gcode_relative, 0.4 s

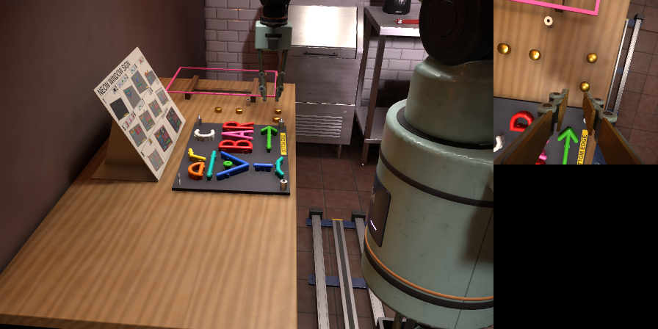R 366 -808 109, -1 1 -100, -100 -4 1, 30. Base. Camera 330 779 694, 6 -87 -48, -100 -8 2

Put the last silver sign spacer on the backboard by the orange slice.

G91 G1 X57.7 Y-95.2 Z0.0 A-0.1 B-0.4 C0.0 S33.8
